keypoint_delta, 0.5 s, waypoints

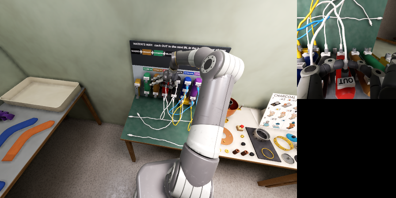R 141 663 731, -16 98 12, -97 -18 16, 7, tips 0 -18 157, 30 126 155, 0 12 160, -30 124 157. Base. Head -8 48. Camera 1712, 0 74 67, 100 0 0

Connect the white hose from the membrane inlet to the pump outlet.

R502499509494500502508502499t500508496i500500500m500487493r500502498 B500500500
